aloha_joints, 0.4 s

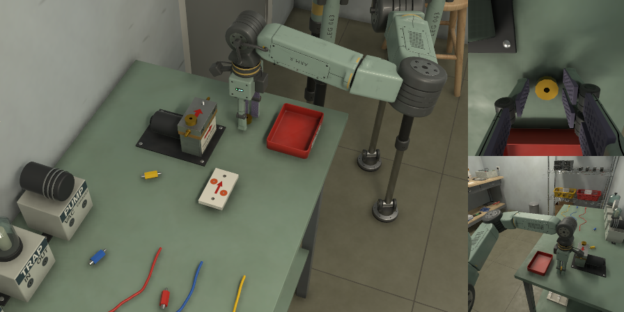R joints 1 100 79 115 76 95 -5, 447 -374 21, 0 0 -100, -93 37 0, 41. Torso joints 588. Base. Camera 1483 -398 1057, -66 0 -75, 1 100 -2
[0.014, 1.747, 1.385, 2.002, 1.335, 1.664, -0.091, 0.34, 0.588, 0.000, 0.000, 0.000]

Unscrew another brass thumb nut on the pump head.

[0.033, 1.818, 1.285, 1.916, 1.241, 1.745, 0.351, 0.34, 0.589, 0.000, 0.000, 0.000]
